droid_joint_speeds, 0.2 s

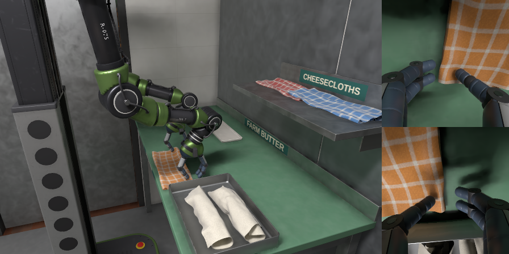R joints -15 1 73 10 -111 15, 368 -129 827, 3 0 -100, 100 0 3, 30, tips 0 -24 146, 12 23 147, -12 23 147. L joints -17 2 72 11 -110 18, 369 111 827, 3 0 -100, -100 0 -3, 29, tips 0 24 146, 12 -23 147, -12 -23 146. Torso joints 818. Base. Camera 95 -953 1393, 28 88 -39, 95 -31 -1

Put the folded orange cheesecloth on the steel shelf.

[-0.03, -0.10, 0.21, 0.00, -0.02, 0.05, 0.76, 0.000, 0.000, 0.000, 0.000, 0.000, 0.000, 0.000, 0.000, 0.000, -0.03, -0.11, 0.23, 0.00, -0.02, 0.04, 0.76, 0.000, 0.005, 0.000, 0.000, 0.000, 0.000, 0.000, 0.000, 0.000, 0.000, 0.000, 0.000, 0.00]
